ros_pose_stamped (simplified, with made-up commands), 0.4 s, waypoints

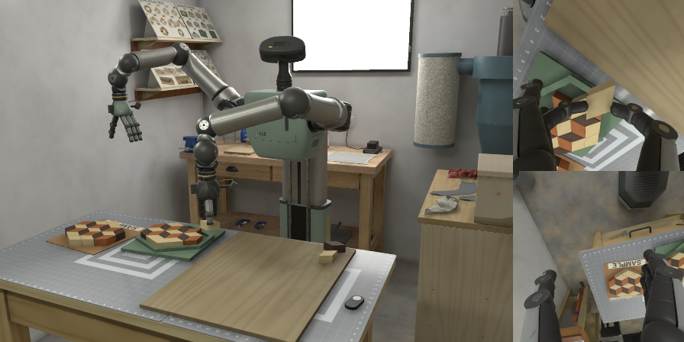R 445 -534 1273, 0 0 -100, 0 100 0, 126, tips 0 -75 145, 23 74 147, 0 74 147, -23 74 147. L 590 34 1054, 1 0 -100, 72 69 1, 29, tips 0 25 129, 23 -85 141, 0 -22 131, -23 -85 142. Base. Camera 1684 994 1570, -80 -56 -23, -57 82 -2
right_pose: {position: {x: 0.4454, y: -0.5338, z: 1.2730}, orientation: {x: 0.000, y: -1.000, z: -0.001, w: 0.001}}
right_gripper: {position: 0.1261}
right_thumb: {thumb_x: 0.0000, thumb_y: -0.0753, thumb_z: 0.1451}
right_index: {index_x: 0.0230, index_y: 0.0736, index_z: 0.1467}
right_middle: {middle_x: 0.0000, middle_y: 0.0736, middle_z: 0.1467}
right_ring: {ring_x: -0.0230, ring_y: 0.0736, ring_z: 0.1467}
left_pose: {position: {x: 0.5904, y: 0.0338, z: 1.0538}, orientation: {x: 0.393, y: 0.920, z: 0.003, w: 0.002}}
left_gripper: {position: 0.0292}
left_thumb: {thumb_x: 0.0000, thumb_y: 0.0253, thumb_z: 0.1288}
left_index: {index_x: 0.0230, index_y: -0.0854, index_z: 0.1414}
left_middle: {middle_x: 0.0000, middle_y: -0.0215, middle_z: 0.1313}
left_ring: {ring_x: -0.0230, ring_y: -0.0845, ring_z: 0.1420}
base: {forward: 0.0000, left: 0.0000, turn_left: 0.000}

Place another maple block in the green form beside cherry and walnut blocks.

right_pose: {position: {x: 0.4453, y: -0.5339, z: 1.2728}, orientation: {x: 0.000, y: -1.000, z: 0.000, w: 0.000}}
left_pose: {position: {x: 0.5538, y: -0.0559, z: 1.0444}, orientation: {x: 0.397, y: 0.918, z: 0.000, w: 0.004}}
left_gripper: {position: 0.0143}
left_thumb: {thumb_x: 0.0000, thumb_y: 0.0220, thumb_z: 0.1276}
left_index: {index_x: 0.0230, index_y: -0.0850, index_z: 0.1416}
left_middle: {middle_x: 0.0000, middle_y: -0.0163, middle_z: 0.1294}
left_ring: {ring_x: -0.0230, ring_y: -0.0849, ring_z: 0.1417}
base: {forward: 0.0000, left: 0.0001, turn_left: 0.000}
